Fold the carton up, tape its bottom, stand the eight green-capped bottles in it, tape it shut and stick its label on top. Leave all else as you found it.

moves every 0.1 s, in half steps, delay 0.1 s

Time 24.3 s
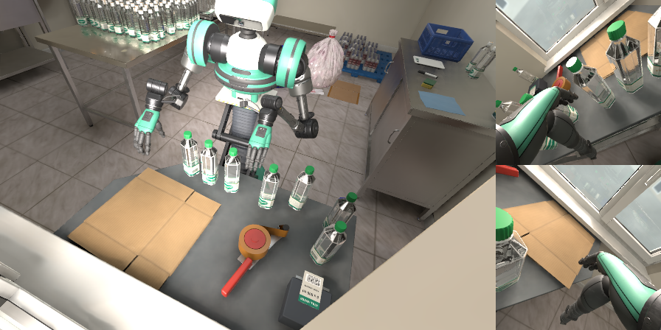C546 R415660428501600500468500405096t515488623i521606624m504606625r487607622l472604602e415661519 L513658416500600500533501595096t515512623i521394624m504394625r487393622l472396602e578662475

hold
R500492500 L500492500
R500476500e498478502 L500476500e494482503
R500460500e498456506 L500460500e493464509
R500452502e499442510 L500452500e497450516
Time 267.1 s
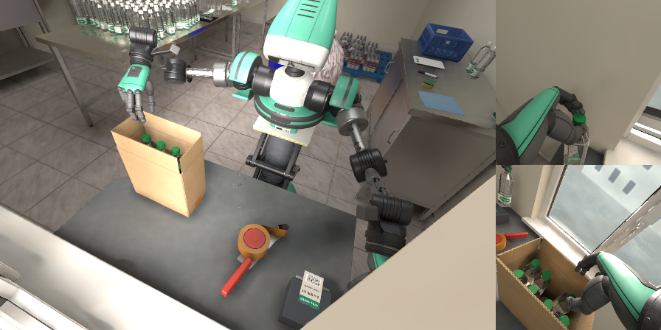C546 R426606402507599485484486402054t515513624i524582625m506582625r490541566l478539560e424615498 L550614271443573464464517592018t514470624i524442623m504434626r490458556l478458551e603625379

L539492612e588548531
L539498612t503472489m504520490e587540535
L541500610e585532539
L541502612e581526543
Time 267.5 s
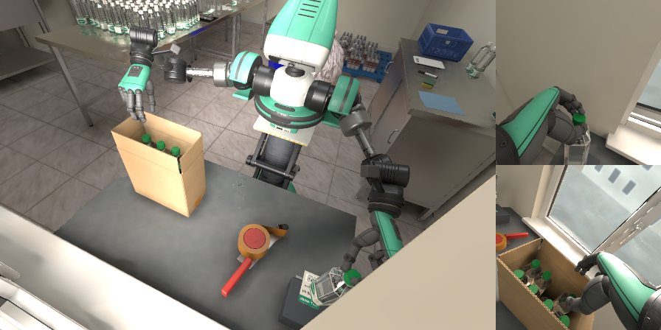C546 R426606402507599485484486402054t515513624i524582625m506582625r490541566l478539560e424615498 L558612292443573463464518591017t516470623i523441623m504434626r490457556l478458551e620635385

L541500612
L541502612t504472489i498506498m499520490
L539508608t504473489
L536518599i498505499m498521490
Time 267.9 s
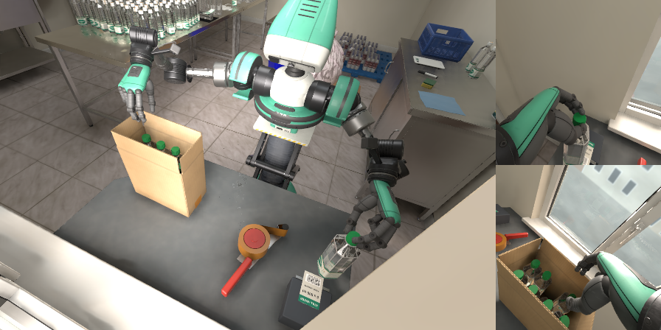C546 R426606402507599485484486402054t515513624i524582625m506582625r490541566l478539560e424615498 L567613316442573463464518591018t514470624i524442623m507433626r490457556l478458551e639640397

L524544568t505474490
L513568535
L505584510
L502584504
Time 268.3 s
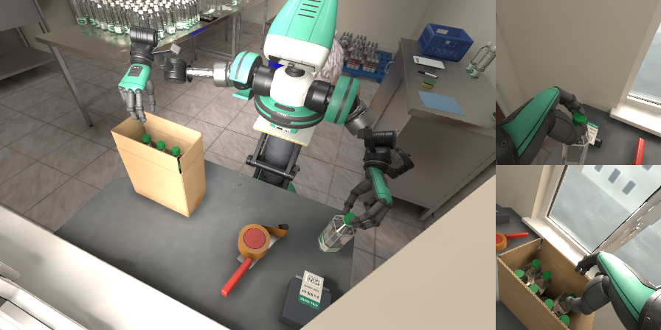C546 R426606402507599485484486402054t515513624i524582625m506582625r490541566l478539560e424615498 L571621328442573463464517592018t516470624i523441624m504434626r490457556l478458551e647643405

L502570502t503471489i498509498m501523489
L502554502e510516529
L502536502
L500528502t503472490i499506498m501520491
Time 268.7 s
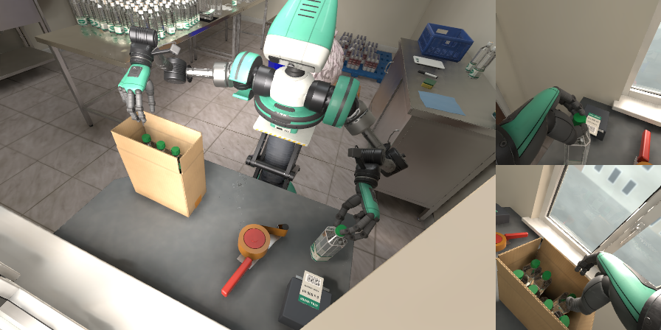C546 R426606402507599485484486402054t515513624i524582625m506582625r490541566l478539560e424615498 L571636328442573464464517592017t515471624i523442624m504434626r490457556l478458551e649649413

L500514502t503474491i499504498m501519491
L500508502502500498500t503476492i499503499m501519492
Lt502478493i499503499m500518492
L500508500t502479493i499503499
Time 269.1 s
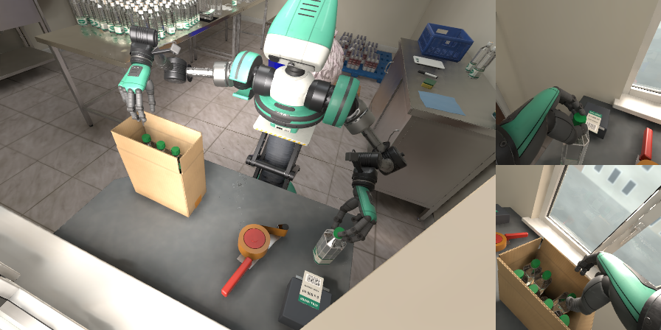C546 R426606402507599485484486402054t515513624i524582625m506582625r490541566l478539560e424615499 L571639328442573463464518592018t515471624i524442624m507434627r490457556l478458551e650650415

Lt502480493i499502499m499517492
L500510500t501490498i499501500m500509497
Lt499500500i499500500m501500500
Lt500501500i500499500m500499500
Lt500501500i500498500m500499500
Lt500502499i500497500m500499499
Lt500503500i500497501m500498500
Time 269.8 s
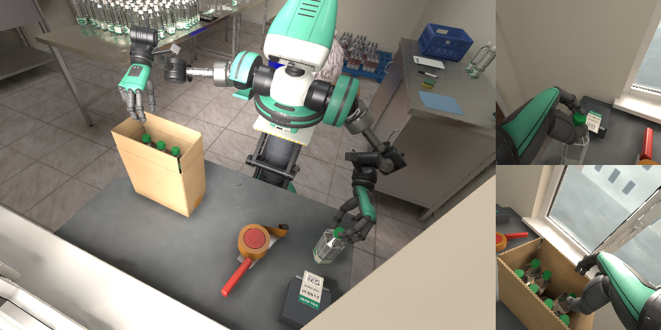C546 R426606402507599485484486402054t515513624i524582625m506582625r490541566l478539560e424615499 L571639328442573463464518592022t516472624i524441624m506431627r490457556l478458551e650650415

Lt500508500i500488501m500494499r500501504l501502502
Lt500512500i500480501m500489498l501503503
Lt500512500i499475500m500486497r500502507l500501504
Li499478499m500490497l500501503
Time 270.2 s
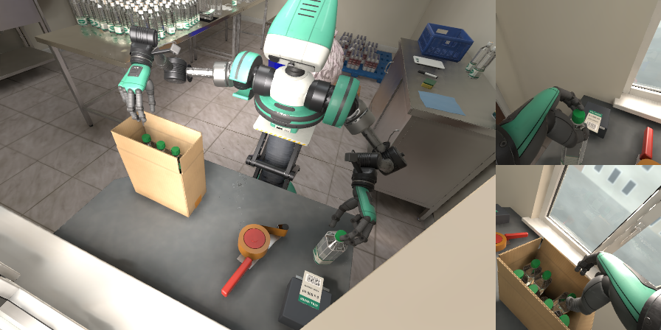C546 R426606402507599485484486402054t515513624i524582625m506582625r490541566l478539560e424615499 L571640328443573463464518592049t516484624i525421625m506419625r490459560l479461554e650650415

Li498490499m500497499r500500504
Li500503501m500503501r500500502l500500502
Lt499501500i500507501r500500502l501500502
Li500507501m500503501
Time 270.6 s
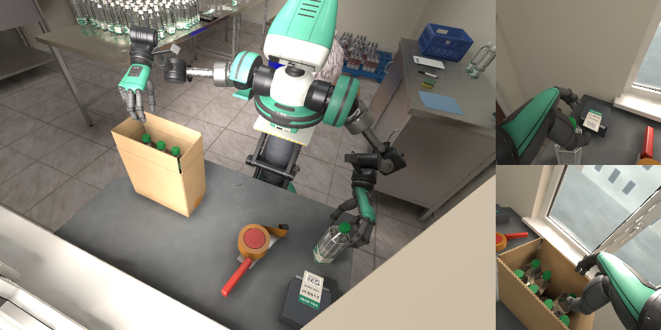C546 R426606402507599485484486402054t515513624i524582625m506582625r490541566l478539560e424615499 L571640328443573464464517592058t515488624i524414625m506416625r490459564l478461556e650650415

Li500503500r500500502l501500502
Ll500500502
L500484500
L500458500
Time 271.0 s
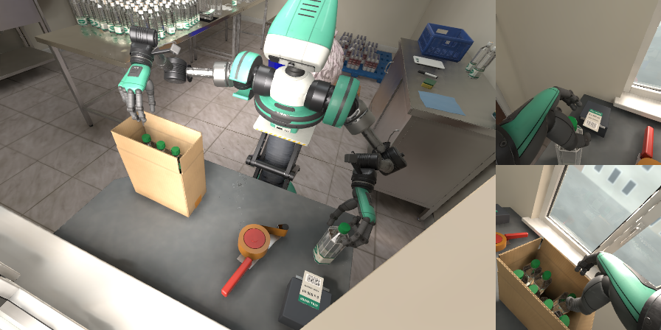C546 R426606402507599485484486402054t515513624i524582625m506582625r490541566l478539560e424615499 L571640328443574464464517592055t515488624i524419625m506418625r490459566l479461559e650650415

L500438500498504496500
L498436500497512490500
L498448498494526479500
L498468498491538467500
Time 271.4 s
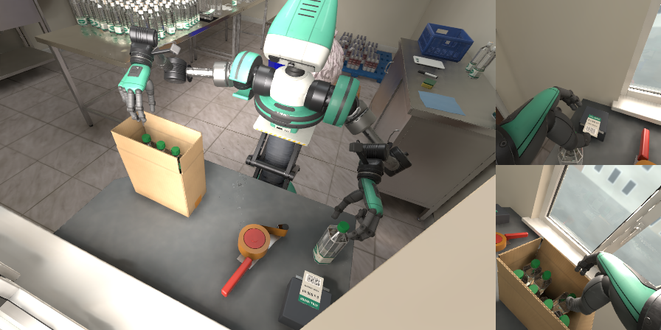C546 R426606402507599485484486402054t515513624i524582625m506582625r490541566l478539560e424615499 L571629328444576466470520593055t515488624i524419625m506418625r490459566l478461559e649646410

L498484498489546459500
L496490500488552455500
L494490500486554455500
L494490500486554455500
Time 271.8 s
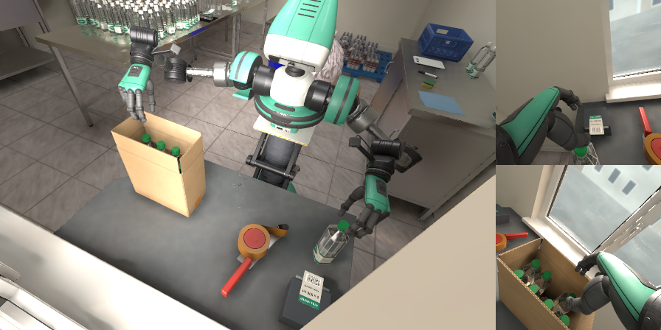C546 R426606402507599485484486402054t515513624i524582625m506582625r490541566l478539560e424615499 L571626328458588475508531595055t515488624i524419625m506418625r490459566l478461559e652637407

L494490500486554453500
L496492500488554453500
L494492501488554453500
L494492501486554453500
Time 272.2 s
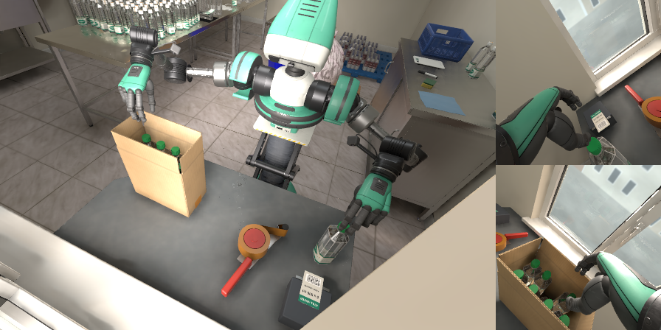C546 R426606402507599485484486402054t515513624i524582625m506582625r490541566l478539560e424615499 L570625328480596479551529581055t515488624i524419625m506418625r490459566l479461559e651631403

L494492501486552455500
L494494501487548459500
L496508504491536469500
L498534504496522480500
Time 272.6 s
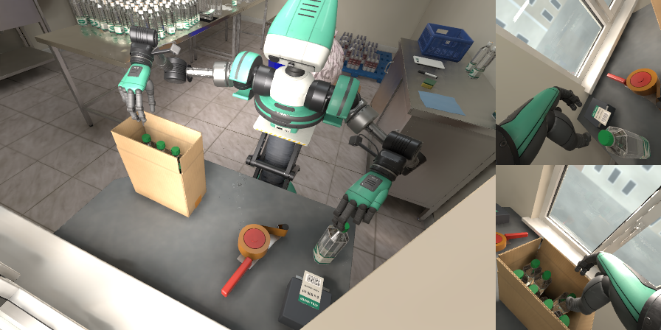C546 R426606402507599485484486402054t515513624i524582625m506582625r490541566l478539560e424615499 L570624328501596473582515556055t515488624i524419625m506418625r490459566l479461559e645629396

L502542502499510490500
L502526500
hold
hold
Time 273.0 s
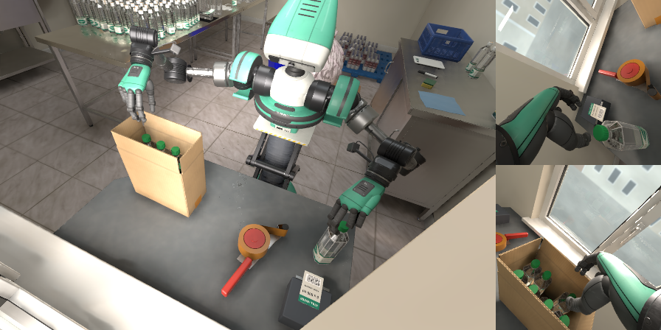C546 R426606402507599485484486402054t515513624i524582625m506582625r490541566l478539560e424615499 L570630328505596472586510550055t515488624i524419625m506418625r490459566l478461559e645630396

L509500511500504500500
L520500522500508500500
L528498528500508500500
L524498526500506500500
L515498517500504500500
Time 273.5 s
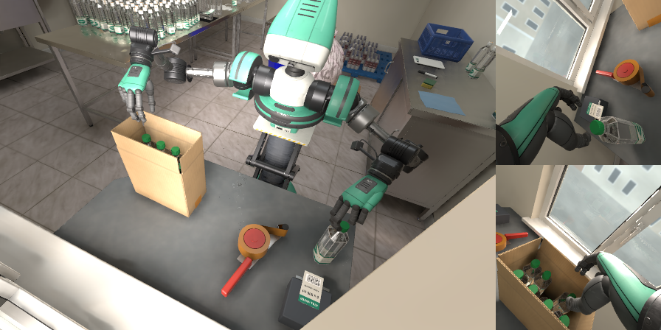C546 R426606402507599485484486402054t515513624i524582625m506582625r490541566l478539560e424615499 L573630332504596471588510546055t515488624i524419625m506418625r490459566l479461559e649628400

hold
hold
hold
hold
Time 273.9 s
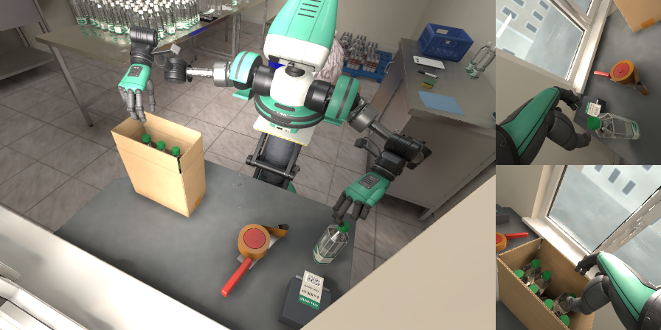C546 R426606402507599485484486402054t515513624i524582625m506582625r490541566l478539560e424615499 L575629334504596471589510545055t515488624i524419625m506418625r490459566l479461559e652627402

hold
hold
R502498500 L500500500
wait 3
R500472502 L502522502t500494500i500506500m500506500
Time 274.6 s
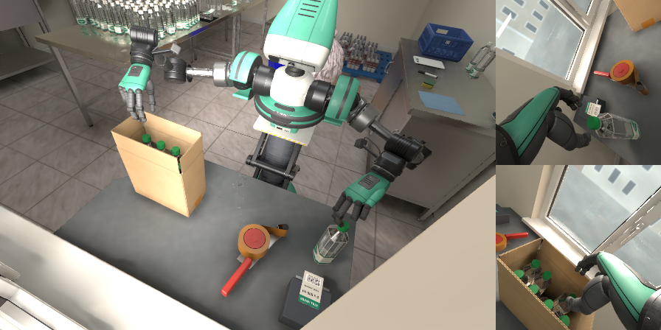C546 R426606402507599485484486402054t515513624i524582625m506582625r490541566l478539560e424615498 L575630334504596471589510545055t515488624i524419625m506418625r490459566l479461559e652627402

R500442500 L502544502t500489500i500511500m500511500
R502412498 L502558502t500488500i500512500m500512500
R504404498 L502552500t500489500i500512500m500512500
R504410500 L502534500t500491500i500511500m500511500
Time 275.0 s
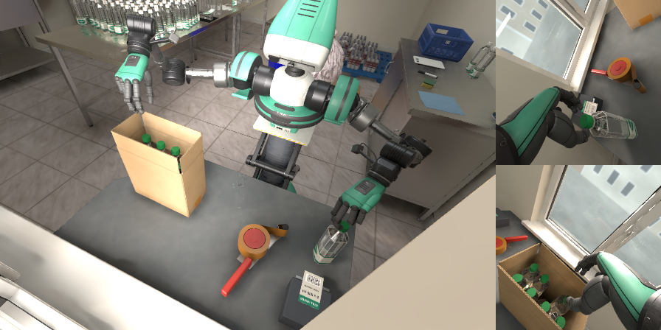C546 R426596402507599485484486402054t515513624i524582625m506582625r490541566l478539560e424613491 L575637334504596471589510545036t515479624i524428625m506428625r490459566l479461559e654628405

R504432500502500500500 Lt500491500i500505500m500505500
R502462500 Lt500501500i500502500m500502499
Lt502488497i499506498m500508497r500500498l500500499
Lt503474490i498513495m499515493r500500497l501500497
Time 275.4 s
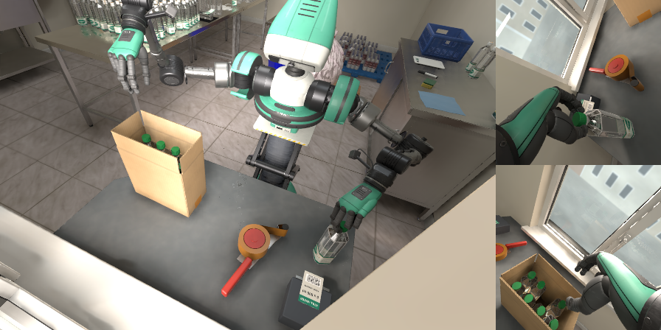C546 R427582402507599486484487402054t515513624i524582625m506582625r490541566l478539560e426606480 L575641334504596471589510545024t515474625i524435626m506433626r490459566l479461559e655627407

Lt504464484i497518493m499519491
R500498500 Lr500500497l501499497
Lt504465485i497518493m499520491r500500497l501499498
Lt504466485l501499498
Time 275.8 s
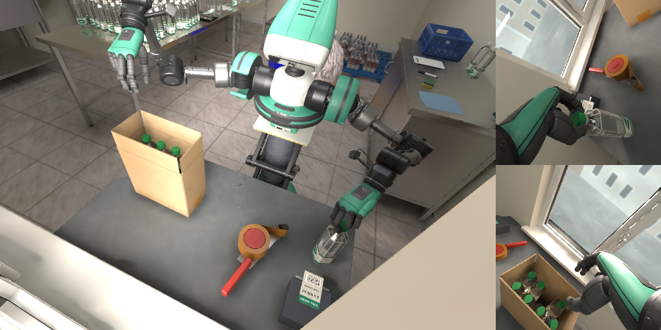C546 R427582402506599486484487402054t515513624i524582625m506582625r490541566l478539560e426606480 L575641334504596471589510545021t515471624i524437625m506434625r490459563l479461556e655627407

L500498500r500500497l500500498
L500484500
L500470500r500499497l500500498
L500458500
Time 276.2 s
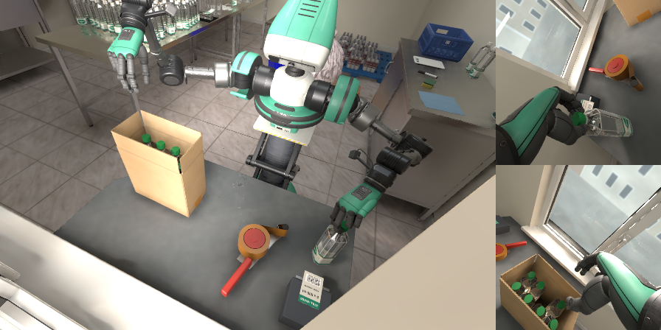C546 R427582401506599486484487402054t515513624i524582625m506582625r490541566l478539560e426606480 L575641334504596472589509545020t516471624i523437625m504435625r490459560l479460554e655628406

L500456502t502467486r500499497l500499498
L500468502i498517494m502518492
hold
Lt501468486r499499499l500499499
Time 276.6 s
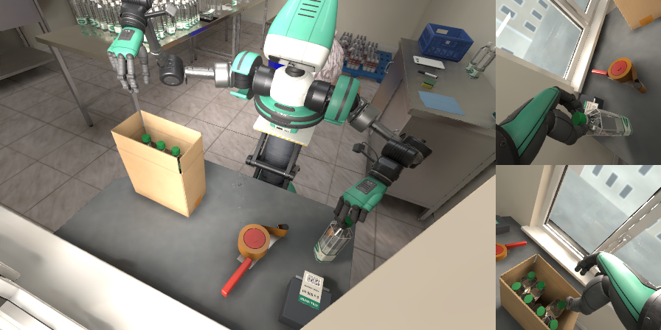C546 R427582401506599486484487402054t515513624i524582625m506582625r490541566l478539560e426606480 L575634334504596471589510545020t516472624i524437625m504435625r490458557l479459551e653627404

L500496502t501469487i497516494m499518492
Lt501470488i496514495m499517492
Lt501471489m499516493
Lt502472490r500499500
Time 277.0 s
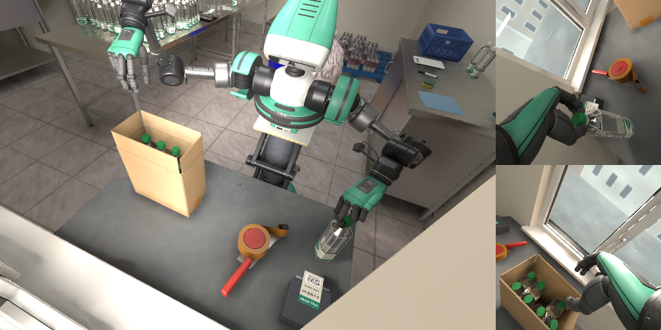C546 R427582401506599486484487402054t515513624i524582625m506582625r490541566l478539560e426606480 L575634334504596471589510545021t515472624i525438625m507435626r490458556l478458551e653627404

R498500502 Li498513495
L500494502
hold
hold
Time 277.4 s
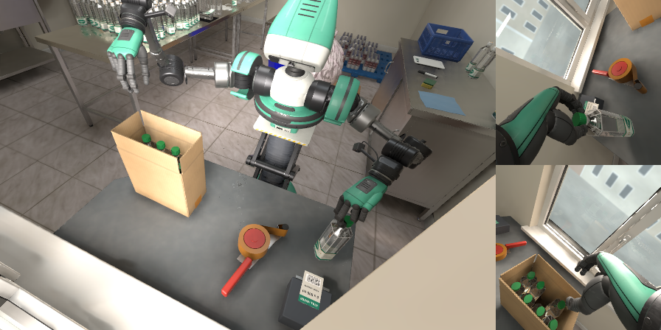C546 R427582401506599486484487402054t515513624i524582625m506582625r490541566l478539560e426606480 L575633334504596471589510545021t515473624i524438625m507435626r490457556l478458551e653627404

hold
R500494504 L500490504
R501480506498500500500e505490492 L500476504t502470489e500486502
R501460506e509476489 L502458504498500502500e498470506
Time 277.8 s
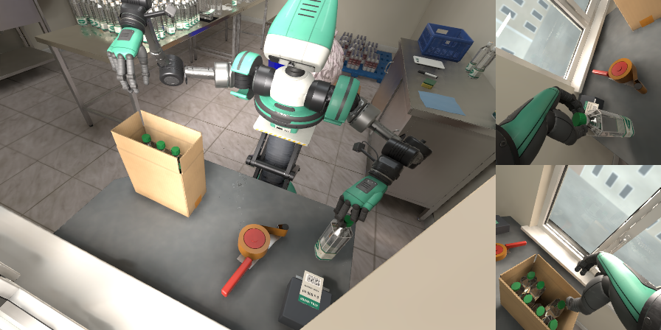C546 R427581402506599486484487402054t515513624i524582625m506582625r490541566l478539560e426606479 L575633334504596471589510545021t515473624i524438625m507435626r490457556l478458551e653627404

R503444506e513458487 L502440504e494458505
R501440506e515450485 L501436506e488458501
R502444504e513450487 L500440504e488458499
R500454498e511456493 L500450500e490460501
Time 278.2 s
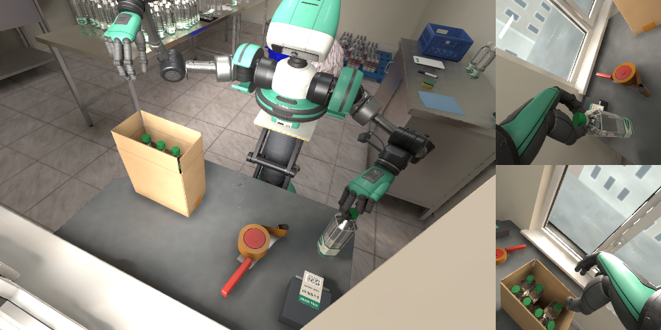C546 R427572403507599484484486402054t515513624i524582625m506582625r490541566l478539560e428599477 L575623335503595470589511544021t515472624i524438625m507435626r490457556l478458551e652621404

R498458498e510458495 L498456498e492462501
R498460498e510460497 L500458500e492462503
R498462500e510460497 L500458502e492460503
R500470500e508466499 L500466502e495462508
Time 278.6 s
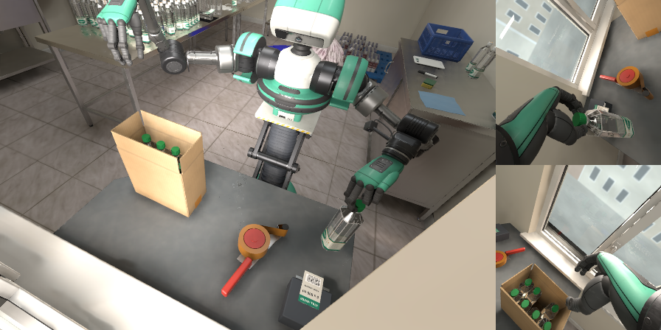C546 R427562402507599485484486402054t515513624i524582625m506582625r490541566l478539560e431590476 L575614334503596471589511545021t515472624i524438625m507435626r490457556l478458551e650613405

R498484500e506482497 L500480500e496476506
R498496498502500500500 L498494500
R498504498502500500500
hold
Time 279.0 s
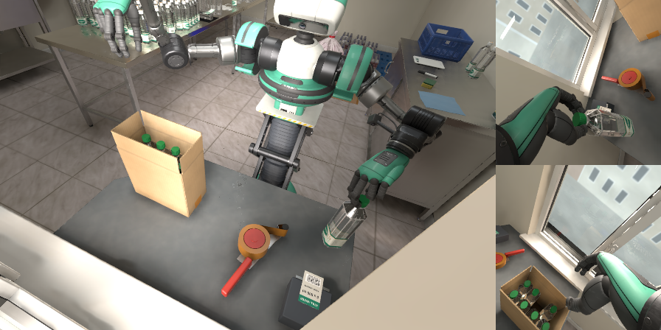C546 R427559402507599485484486402054t515513624i524582625m506582625r490541566l478539560e432586475 L575610334503596471589511545021t515472624i524438625m507435626r490457556l478458551e649608406

L500492502500500500500
hold
R502496504 L502492504 B500499500
B500493500
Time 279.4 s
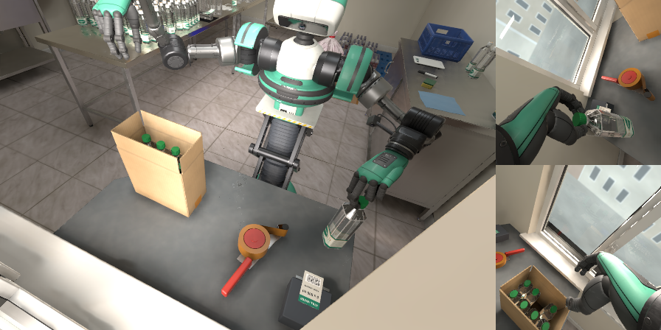C546 R426559401506599485484487402054t515513624i524582625m506582625r490541566l478539560e432586475 L575610334503596471589511545021t515472624i524438625m507435626r490457556l478458551e649608406

B500482500
Lt503471489i498512496 B501469500
B501458499
B501450499
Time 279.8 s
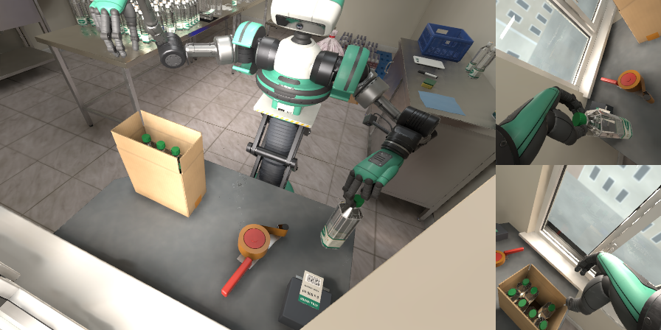C546 R423558403506599486484487402054t515513624i524582625m506582625r490541566l478539560e426586477 L571611336503596471589511545021t515472624i524438625m507435626r490457556l478458551e643608408

B500444499
B501441499
B501442499
B501446499
